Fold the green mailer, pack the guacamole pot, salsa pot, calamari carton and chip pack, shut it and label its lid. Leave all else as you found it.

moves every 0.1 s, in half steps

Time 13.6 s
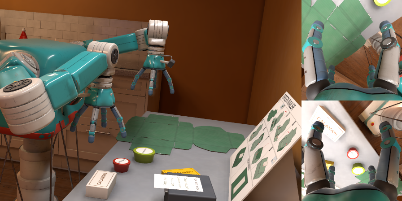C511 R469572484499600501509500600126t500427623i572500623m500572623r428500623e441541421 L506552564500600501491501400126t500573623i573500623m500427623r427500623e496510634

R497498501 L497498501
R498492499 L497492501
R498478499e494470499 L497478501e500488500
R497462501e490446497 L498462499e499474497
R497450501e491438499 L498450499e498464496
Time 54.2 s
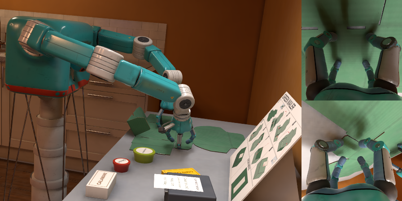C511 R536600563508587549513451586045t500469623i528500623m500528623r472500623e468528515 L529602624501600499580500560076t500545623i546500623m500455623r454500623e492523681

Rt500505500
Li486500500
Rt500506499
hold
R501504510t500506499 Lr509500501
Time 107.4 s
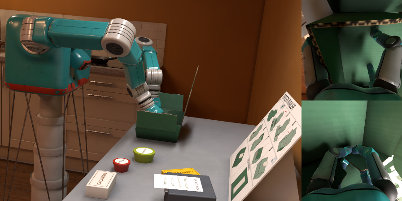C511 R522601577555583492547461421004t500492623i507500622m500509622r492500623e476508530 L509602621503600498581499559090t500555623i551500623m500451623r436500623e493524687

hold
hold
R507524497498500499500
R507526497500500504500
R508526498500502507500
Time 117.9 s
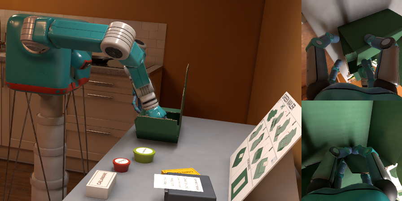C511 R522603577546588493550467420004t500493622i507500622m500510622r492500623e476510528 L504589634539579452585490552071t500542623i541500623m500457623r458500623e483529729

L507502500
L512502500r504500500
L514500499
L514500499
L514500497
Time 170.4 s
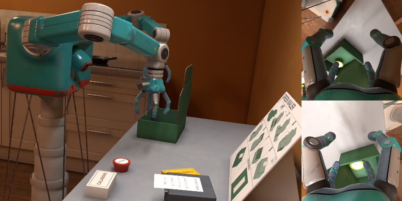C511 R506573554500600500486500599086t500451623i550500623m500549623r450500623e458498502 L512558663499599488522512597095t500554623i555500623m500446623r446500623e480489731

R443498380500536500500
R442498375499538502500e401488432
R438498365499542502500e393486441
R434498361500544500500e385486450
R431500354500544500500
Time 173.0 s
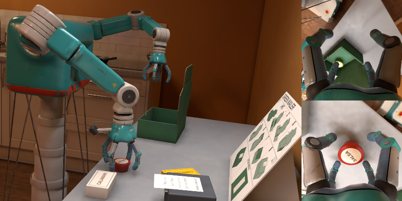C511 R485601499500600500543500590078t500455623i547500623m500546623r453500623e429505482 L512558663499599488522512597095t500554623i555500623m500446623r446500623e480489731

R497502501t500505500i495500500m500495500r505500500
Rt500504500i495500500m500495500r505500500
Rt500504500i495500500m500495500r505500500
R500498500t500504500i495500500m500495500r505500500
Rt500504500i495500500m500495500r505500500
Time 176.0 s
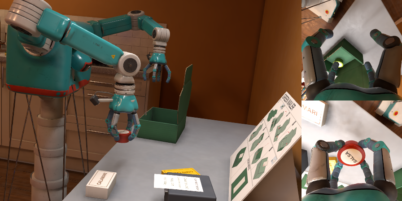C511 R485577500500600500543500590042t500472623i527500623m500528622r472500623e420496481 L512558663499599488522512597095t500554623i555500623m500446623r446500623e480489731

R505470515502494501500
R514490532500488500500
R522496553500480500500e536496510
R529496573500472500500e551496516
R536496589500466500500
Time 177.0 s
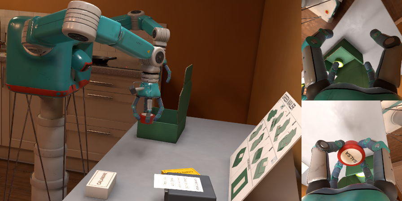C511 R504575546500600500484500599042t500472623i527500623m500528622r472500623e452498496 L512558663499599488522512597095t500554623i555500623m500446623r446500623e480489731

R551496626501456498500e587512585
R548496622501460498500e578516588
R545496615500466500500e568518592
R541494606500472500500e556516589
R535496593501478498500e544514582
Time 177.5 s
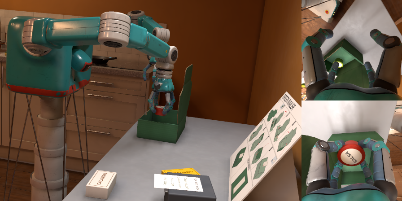C511 R517575578499600500452500588042t500472623i527500623m500528622r472500623e472502521 L512558663499599488522512597095t500554623i555500623m500446623r446500623e480489731

R529502576501486498500e532514571
R523512563e526520562
R517540545e520528552
R512564531e514542539
R505570515e509548524
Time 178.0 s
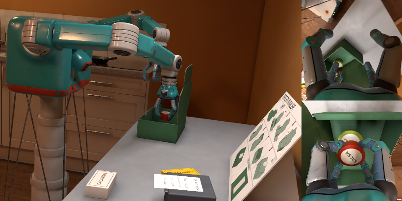C511 R522586592499600500449499586042t500472623i527500623m500528622r472500623e479509537 L512558663499599488522512597095t500554623i555500623m500446623r446500623e480489731

R500562504e503538511
R498540499
R498518499i481501492m499480492r521501492
R498506499i481501492m499480492r521501492
Ri481501492m499480492r521501492
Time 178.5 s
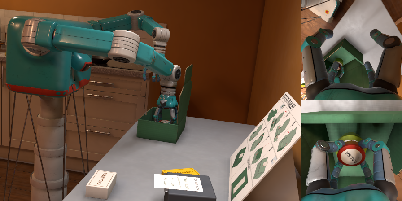C511 R523594592500600501449500586042t500472623i527500622m500527622r472500623e479515539 L512558663499599488522512597095t500554623i555500623m500446623r446500623e480489731

Ri481501492m499480492r521501492
Ri481501492m499480492r521501492
R500498500i481501492m499480492r521501492
Ri481501492m499480492r521501492
R497498501i481501492m499480492r521501492
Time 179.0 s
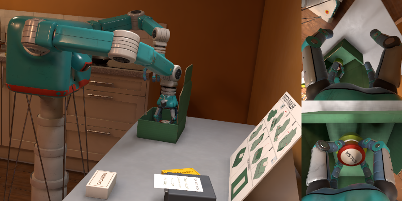C511 R523594592500600501449499586042t500472623i527500623m500527622r472500623e479515539 L512558663499599488522512597095t500554623i555500623m500446623r446500623e480489731

Ri481501492m498480492r521501492
Ri481501492m498480492r521501492
Ri481501492m498480492r521501492
Ri481501492m498480492r521501492
Ri481501492m498480492r521501492
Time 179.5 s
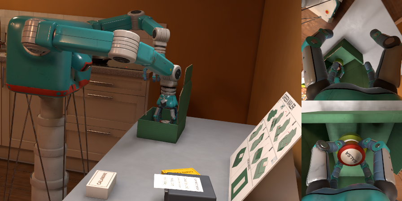C511 R523594592500600501449499586042t500472623i527500623m500527622r472500623e479515539 L512558663499599488522512597095t500554623i555500623m500446623r446500623e480489731

Ri481501492m498480492r521501492
Ri481502492m498480492r521502492
Rt500511496i484501494m498483494r518501494
Rt500505499i493501498m499493498r508501498
Rt500499500i501500500m500501500r499500500
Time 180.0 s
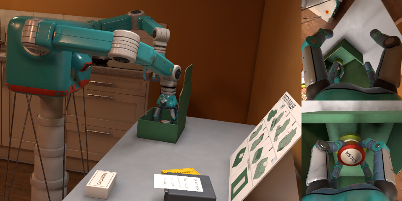C511 R523594592500600501449499586043t500472623i527500623m500528623r471500623e479515539 L512558663499599488522512597095t500554623i555500623m500446623r446500623e480489731

Rt500498500i502500500m500502500r498500500
Rt500497500i503500500m500503500r497500500
Rt500496500i504500500m500503500r497500500
Rt500490500i511500500m500510500r490500500
Rt500482500i519500500m500518500r483500500
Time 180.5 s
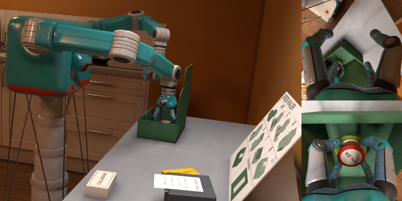C511 R523594592500600500449500586058t500464623i535500623m500535623r464500623e479515539 L512558663499599488522512597095t500554623i555500623m500446623r446500623e480489731

Rt500476500i525500500m500525500r476500500
Rt500477500i525500500m500525500r476500500
hold
hold
Rt500497500
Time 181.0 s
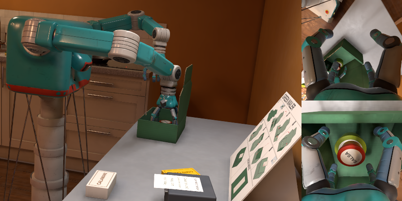C511 R523594592500600500449500586110t500438623i562500623m500562623r438500624e479515539 L512558663499599488522512597095t500554623i555500623m500446623r446500623e480489731

hold
hold
hold
hold
hold
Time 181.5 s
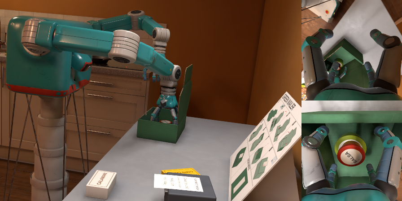C511 R523594592500600500449500586112t500437623i562500623m500562623r438500624e479515539 L512558663499599488522512597095t500554623i555500623m500446623r446500623e480489731

R500496500
R498484499
R497470501
R497456501
R497444501
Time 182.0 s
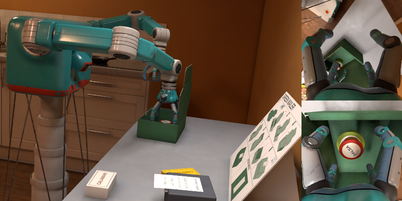C511 R523587592500600500449500586112t500437623i562500623m500562623r438500624e479512538 L512558663499599488522512597095t500554623i555500623m500446623r446500623e480489731

R497430501
R498424499
R498440499e497464498
R497468498
R495486492500502500500
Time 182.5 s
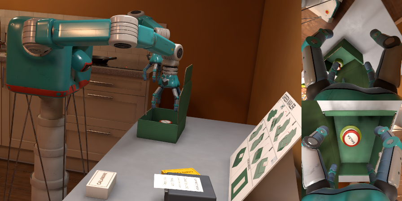C511 R522573591500600500449500586112t500437623i562500623m500562623r438500624e478503536 L512558663499599488522512597095t500554623i555500623m500446623r446500623e480489731

R492494486500504500500
R488498477500506500500
R485498470500508500500
R482498464500512500500
R480498455500514500500
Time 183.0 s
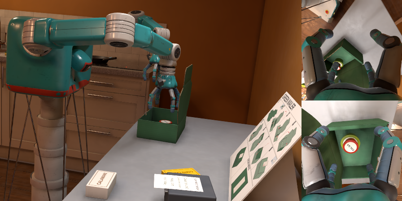C511 R519573583500600500456500590112t500437623i562500623m500562623r438500624e475502529 L512558663499599488522512597095t500554623i555500623m500446623r446500623e480489731

R476498446500516500500
R473496440500520500500
R470496433500522500500e468486444
R468498429500524500500e464484443
R464498420500526500500
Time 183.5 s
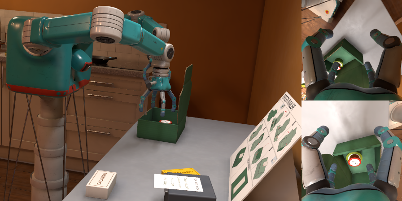C511 R512573565501600500476500597112t500437623i562500623m500562623r438500624e467499513 L512558663499599488522512597095t500554623i555500623m500446623r446500623e480489731

R462498412499528502500
R459496405499532502500
R455496401500534500500
R452498392500536500500e419486433
R450498384500540500500e413488439
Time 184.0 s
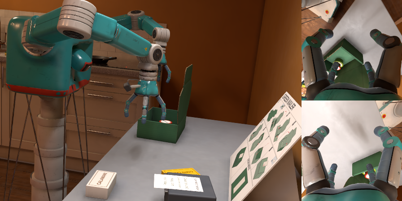C511 R500573537500600500508500600112t500437623i562500623m500562623r438500624e449496494 L512558663499599488522512597095t500554623i555500623m500446623r446500623e480489731

R448496380500542500500e409492446
R445498374499544502500e403492452
R442498367499546502500e401494459
R440498362500546500500e402494469
R439498356500548500500e406492479
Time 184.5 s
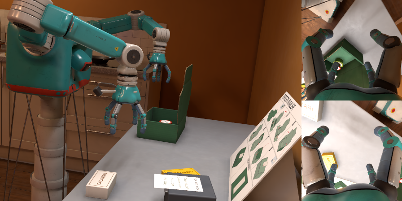C511 R485573500500600500550500587112t500437623i562500623m500562623r438500624e421494482 L512558663499599488522512597095t500554623i555500623m500446623r446500623e480489731

R435498352500550500500
R433496346500550500500
R433498343500548500500
R453498395499532502500
R481496461497512501500
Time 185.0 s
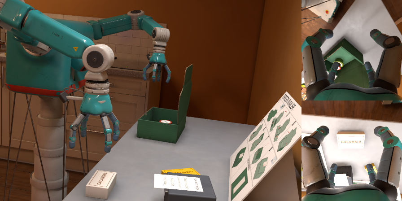C511 R470573465500600501579500561112t500437623i562500623m500562623r438500624e403493479 L512558662499599488522512597095t500554623i555500623m500446623r446500623e480489731

hold
hold
R499498502500500500500
hold
R506514501
R520550502
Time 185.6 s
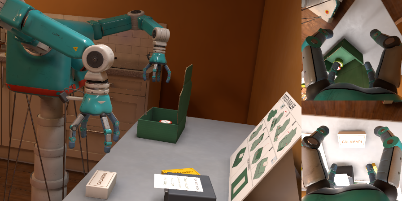C511 R470574465500600500579500561112t500437623i562500623m500562623r438500624e404494479 L512558663499599488522512597095t500554623i555500623m500446623r446500623e480489731

R527576502
R522576502
R513566501
R504554500e532520501
R500544500e525516501
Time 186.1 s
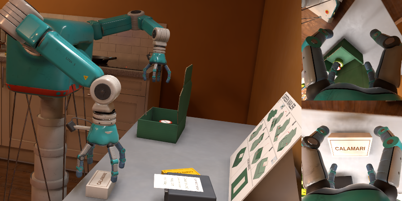C511 R475594466500600500579500561112t500437623i562500623m500562623r438500624e416500479 L512558663499599488522512597095t500554623i555500623m500446623r446500623e480489731

R500536500e518514501
R498526499e513510501
R497512501
hold
hold
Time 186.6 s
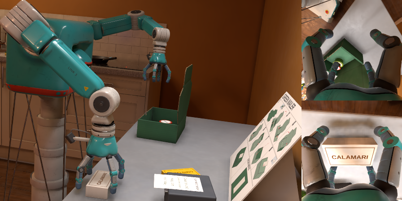C511 R475600466500600500579500561112t500437623i562500623m500562623r438500624e419502479 L512558663499599488522512597095t500554623i555500623m500446623r446500623e480489731

R500496500
hold
Rt500504500i497500500m500497500r501500500
R498500499t500506500i495500500m500495500r504500500
R498504499i495500500m500495500
R500504500i495500500m500495500r504500500
R500502500t500502500i495500500m500495500r504500500
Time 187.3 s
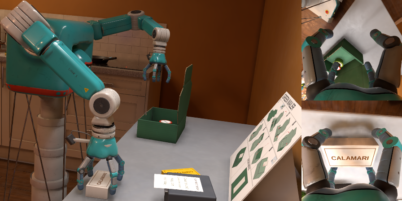C511 R475601465500600500579500561101t500443623i557500623m500557623r442500623e419503479 L512558663499599488522512597095t500554623i555500623m500446623r446500623e480489731

Ri495500500m500495500r504500500
R498498499t500502500i495500500m500495500r504500500
Rt500503500i495500500m500495500r504500500
Rt500503500i495500500m500494500r504500500
Rt500504500i495500500m500495500r504500500
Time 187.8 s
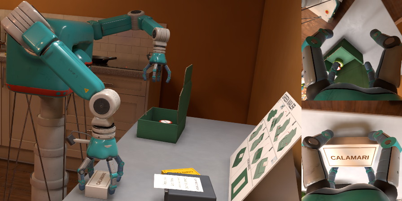C511 R475601465500600500579500561091t500446623i550500623m500550623r447500623e419503479 L512558663499599488522512597095t500554623i555500623m500446623r446500623e480489731

Rt500504500i495500500m500495500r504500500
Rt500504500i499500500m500499500r504500500
Rt500503500r505500500
Rt500503500r499500500
Rt500503500r499500500
Rt500503500
Ri493500500m500493500r506500500
Rt500508499i485500499m500484499r515500499
Rt500514499i477500497m500476497r523500497
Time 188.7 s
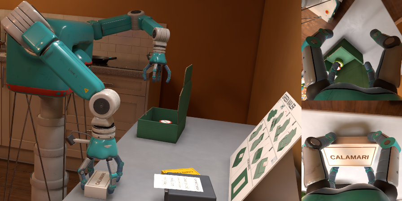C511 R475602465500600500579500561081t500453623i547500623m500547623r452500623e419503479 L512558663499599488522512597095t500554623i555500623m500446623r446500623e480489731

Rt500514498
R497486501i478500496
R497468501503500499500
R497442501
R497422501500500500500
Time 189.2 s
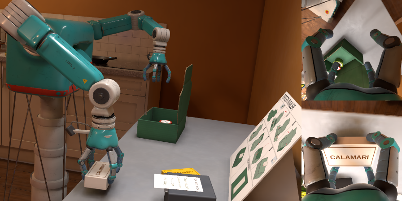C511 R475593465500600501579499561079t500454623i546500623m500546623r453500623e416500479 L512558663499599488522512597095t500554623i555500623m500446623r446500623e480489731

R497408501
R497402501
R500428504500498500500
R502466508
R506488517500494500500
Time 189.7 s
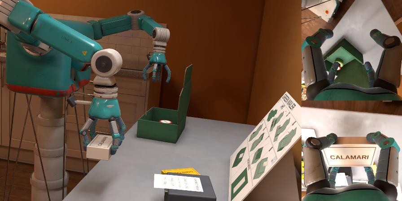C511 R476576467500600500578500562079t500454623i546500623m500546623r453500623e409495479 L512558663499599488522512597095t500554623i555500623m500446623r446500623e480489731

R511494532500490500500
R515496549500484500500
R520496561500480500500
R526496574500476500500
R530496583500474500500
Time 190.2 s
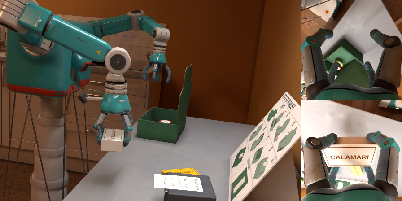C511 R481575483500600500566500575079t500454623i546500623m500546623r453500623e412495480 L512558663499599488522512597095t500554623i555500623m500446623r446500623e480489731

R533496592500470500500i479500497m501479497e540496507
R536496603500466500500m501479496e554496511
R538494611500462500500m501479496e559498514
R540496617502460501500m501479496
R542498621500460500500m502479497
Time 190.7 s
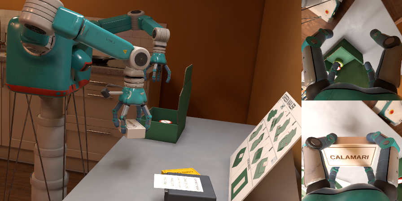C511 R492575513499600500536500593079t500454623i546500623m500546623r453500623e428495483 L512558663499599488522512597095t500554623i555500623m500446623r446500623e480489731

R543496626501458498500m502479497
R546494630501456498500m502479497e592504548
R546496630500458500500m502479497e595504559
R547496633500458500500m502479497e597506572
R545496632500458500500m502479496
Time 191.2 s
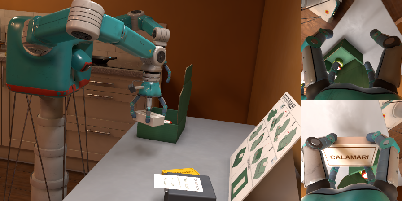C511 R505575549499600500495500600079t500454623i546500623m500546623r453500623e454497498 L512558663499599488522512597095t500554623i555500623m500446623r446500623e480489731

R543496631501460498500m502479496
R542496628501464498500m502479497
R543496623501466498500m502479497e567514598
R541496618500470500500m502479497e556514601
R537496613500472500500m502479496e546514602
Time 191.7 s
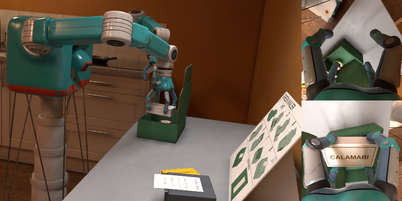C511 R517575584499600500463500593079t500454623i546500623m500546623r453500623e474501524 L512558663499599488522512597095t500554623i555500623m500446623r446500623e480489731

R536496608501476498500m502479496
R533496597501480498500m502479496
R530496590501484498500m503479497
R526496578501490498500m503479497
R521500566500494500500m503479497
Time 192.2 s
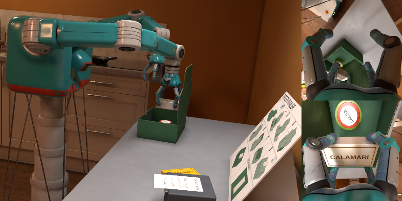C511 R526575609499600501449499586079t500454623i546500623m500546623r453500623e481506551 L512558663499599488522512597095t500554623i555500623m500446623r446500623e480489731

R518520555m503479496
R516546547m503479496
R510576529m503479496e495548551
R503596511m503479497
R500586500m503479497
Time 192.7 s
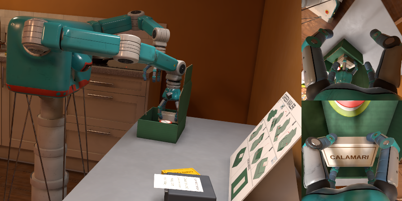C511 R529594617499600500448499585079t500454623i546500623m500546623r453500623e480518567 L512558663499599488522512597095t500554623i555500623m500446623r446500623e480489731

R498564499m503479497
R497538501m503479496
R497520501m503479496
R500508500m503479496
Rm503479497
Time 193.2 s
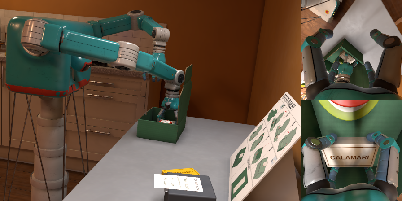C511 R529601617500600501448499585079t500454623i546500623m500546623r454500623e479525569 L512557663500599488522512597095t500554623i555500623m500446623r446500623e480489731

R498504499m504479497
Rm504479497
R500498500m504479497
Rm504479497
Rm504479497
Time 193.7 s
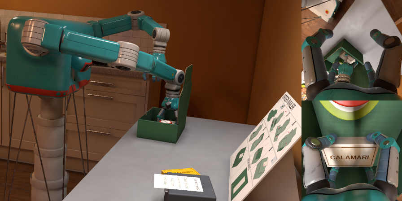C511 R529601617499600501448499585079t500454623i546500623m500546623r454500623e479525569 L512558663499599488522512597095t500554623i555500623m500446623r446500623e480489731

Rm504479497
R498496499m504479496
Rm504479496
Ri478500496m504479496r518500498
Rm504479496
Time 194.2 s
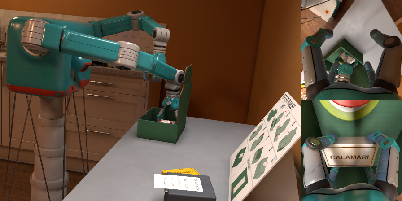C511 R529601617499600501448499585079t500454623i546500623m500546623r453500623e479525569 L512558663499599488522512597095t500554623i555500623m500446623r446500623e480489731

Rm504479496
R499498502t500507500i488500499m502488499r510500500
Rt500501500i499500500m500499500r501500500
Rt500499500i501500500m500501500r499500500
Rt500498500i502500500m500502500r498500500
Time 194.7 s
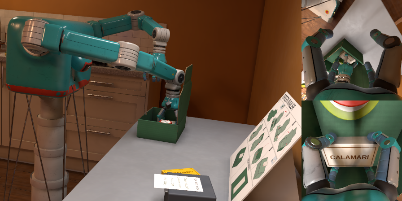C511 R529601617499600501448499586083t500452623i548500623m500548623r451500623e479525569 L512558663499599488522512597095t500554623i555500623m500446623r446500623e480489731

Rt500497500i503500500m500503500r497500500
Rt500493500i506500500m500507500r493500500
Rt500486500i514500500m500514500r486500500
Ri513500500m500512500r489500500
Rt500493500i507500500m500507500r494500500
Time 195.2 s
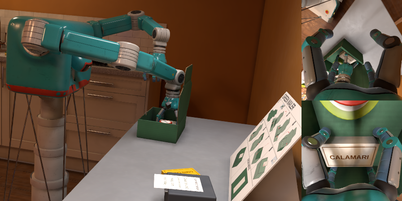C511 R529601617499600501448499585109t500439623i561500623m500561623r439500624e479525570 L512558663499599488522512597095t500554623i555500623m500446623r446500623e480489731

Rt500499500
Rt500501500i499500500
hold
hold
hold
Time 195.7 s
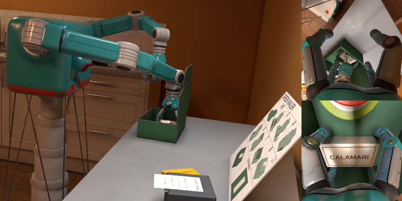C511 R529601617499600501448499585109t500439623i561500623m500561623r439500623e479525570 L512558663499599488522512597095t500554623i555500623m500446623r446500623e480489731

R498492499
R497482498
R497464498
R498444499
R497418501
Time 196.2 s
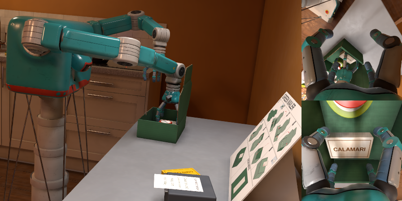C511 R529592617499600501448499585109t500439623i561500623m500561623r439500623e480521567 L512558663499599488522512597095t500554623i555500623m500446623r446500623e480489731

R497390501
R498390499e503434488
R498424496
R492460486500502500500
R487480467500506500500
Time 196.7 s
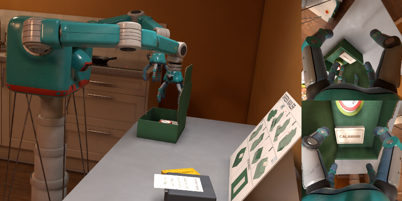C511 R528571615500600500449499586109t500439623i561500623m500561623r439500623e481507561 L512558663499599488522512597095t500554623i555500623m500446623r446500623e480489731

R482488448500512500500
R477490430500514500500
R473490416500516500500e489476409
R468490402500520500500
R464490392500524500500
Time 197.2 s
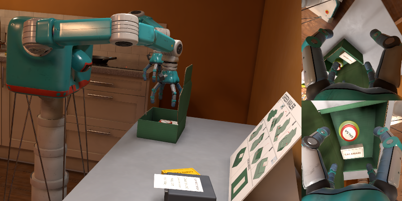C511 R521569592500600501464500593109t500439623i561500623m500561623r439500623e478502538 L512558663499599488522512597095t500554623i555500623m500446623r446500623e480490731

R462492384499524502500
R462494380499524502500e452482397
R462496377499526502500e443480401
R463494378500526500500
R463496382500524500500
